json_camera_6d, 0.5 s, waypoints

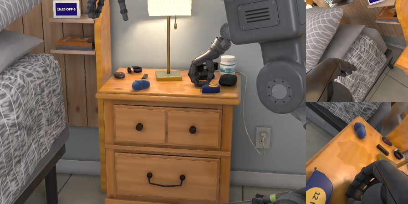R 186 -75 1956, 0 95 30, -99 -4 15, 24, tips 16 27 124, 21 66 125, 4 66 125, -13 65 122, -28 62 109. L -137 -277 1637, 1 95 31, 85 16 -51, 96, tips 15 12 123, 21 -106 124, 4 -106 125, -13 -107 122, -28 -104 102. Camera 549, 0 -95 -31
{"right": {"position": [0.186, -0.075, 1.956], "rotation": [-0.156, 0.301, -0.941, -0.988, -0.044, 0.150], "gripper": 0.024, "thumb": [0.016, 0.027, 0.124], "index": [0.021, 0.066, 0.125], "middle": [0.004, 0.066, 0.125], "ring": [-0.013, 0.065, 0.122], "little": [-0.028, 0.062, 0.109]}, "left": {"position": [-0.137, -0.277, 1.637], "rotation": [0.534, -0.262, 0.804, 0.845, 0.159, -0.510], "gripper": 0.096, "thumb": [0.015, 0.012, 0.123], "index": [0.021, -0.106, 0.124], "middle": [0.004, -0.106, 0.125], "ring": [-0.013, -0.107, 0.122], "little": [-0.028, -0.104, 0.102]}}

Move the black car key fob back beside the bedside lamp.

{"right": {"position": [0.147, -0.093, 1.959], "rotation": [-0.156, 0.301, -0.941, -0.988, -0.044, 0.150], "gripper": 0.009, "thumb": [0.016, 0.042, 0.120], "index": [0.021, 0.058, 0.123], "middle": [0.004, 0.062, 0.124], "ring": [-0.012, 0.062, 0.121], "little": [-0.028, 0.062, 0.109]}, "left": {"position": [-0.137, -0.276, 1.637], "rotation": [0.534, -0.262, 0.804, 0.845, 0.159, -0.510], "gripper": 0.096, "thumb": [0.015, 0.012, 0.123], "index": [0.021, -0.106, 0.124], "middle": [0.004, -0.106, 0.125], "ring": [-0.013, -0.107, 0.122], "little": [-0.028, -0.104, 0.102]}}
